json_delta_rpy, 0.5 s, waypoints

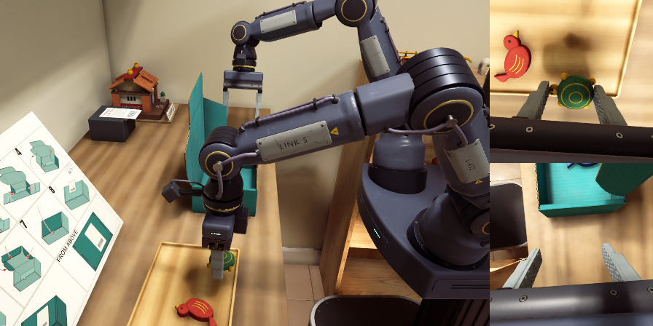R 511 -265 966, 3 38 -93, 100 -7 0, 80. L 563 253 887, 0 0 -100, -16 -99 0, 58. Base. Camera 567 791 1393, -6 -87 -49, -100 4 5

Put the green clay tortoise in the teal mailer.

{"right": {"position": {"x": 0.0, "y": -0.2, "z": -0.1}}, "left": {"position": {"x": -0.4, "y": -2.8, "z": 39.8}, "rotation": {"roll": -0.1, "pitch": 0.1, "yaw": -1.5}, "grip": 0.51}, "base": {"forward": 0.0, "left": 0.1, "turn_left": 0.0}}
